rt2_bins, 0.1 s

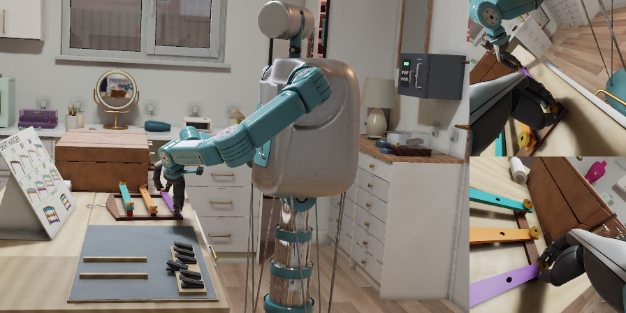R 423 -299 35, 1 1 -100, 68 -73 0, 16, tips 14 31 124, 24 62 125, 6 61 125. L 395 21 36, 1 1 -100, 14 99 1, 16, tips 15 -31 124, 24 -61 125, 6 -63 125. Base. Camera 559 2048 530, -16 -97 -15, -99 16 5

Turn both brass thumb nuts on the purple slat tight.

0 128 128 129 128 128 108 252 128 128 128 128 128 128 128 128 128 128 127 128 127 129 108 253 128 128 128 128 128 128 128 128 128 128 128 128
